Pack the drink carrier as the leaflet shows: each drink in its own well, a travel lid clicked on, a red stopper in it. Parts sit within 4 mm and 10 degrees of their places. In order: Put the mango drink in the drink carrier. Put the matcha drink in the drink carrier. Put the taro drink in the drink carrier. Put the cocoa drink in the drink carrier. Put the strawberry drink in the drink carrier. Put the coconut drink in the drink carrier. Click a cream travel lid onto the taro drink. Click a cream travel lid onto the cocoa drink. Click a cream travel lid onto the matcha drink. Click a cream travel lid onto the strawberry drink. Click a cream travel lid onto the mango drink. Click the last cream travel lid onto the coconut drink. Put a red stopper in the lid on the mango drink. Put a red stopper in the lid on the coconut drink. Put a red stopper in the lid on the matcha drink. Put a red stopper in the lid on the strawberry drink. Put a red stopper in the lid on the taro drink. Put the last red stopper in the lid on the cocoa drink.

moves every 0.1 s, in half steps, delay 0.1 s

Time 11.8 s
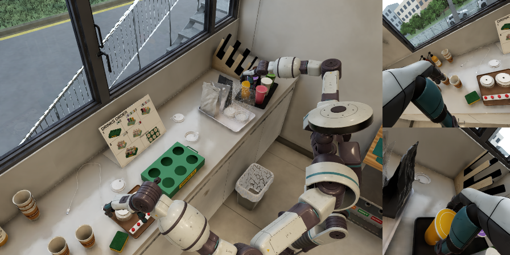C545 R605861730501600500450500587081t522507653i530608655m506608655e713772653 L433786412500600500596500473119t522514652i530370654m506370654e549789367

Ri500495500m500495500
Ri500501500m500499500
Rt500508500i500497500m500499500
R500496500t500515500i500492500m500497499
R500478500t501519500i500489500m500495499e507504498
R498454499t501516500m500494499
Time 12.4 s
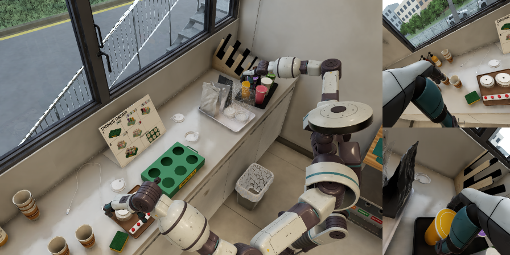C545 R605860730501600500450501587074t522509653i530604655m506604655e714772652 L433786412500600500596500473119t522514652i530370654m506370654e549789367

R495420496t501517499i500487499m500492499
R494392492
R487376481
R479374472
R471376466500500500500e500504500
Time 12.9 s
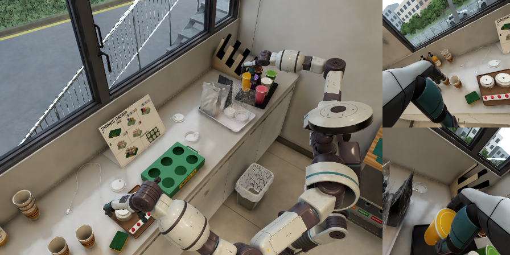C545 R602833727500600500450500587074t522509653i530603655m506604655e717769651 L434786412500600500596500473119t522514652i530370654m506370654e549789367

R465378461e492510504
R462380455e481510508
R458380450e466512513
R450390441
R442398432
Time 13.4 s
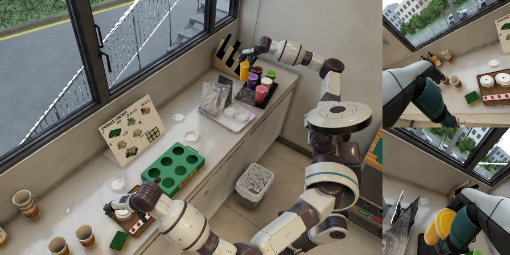C545 R592803714500600500450500587074t522509653i530603655m506603655e711772653 L433786412500600500596500473119t522514652i530370654m506370654e549789367

R436414421
R430426416
R423442408500500500500
R418456404
R417464400e398518514
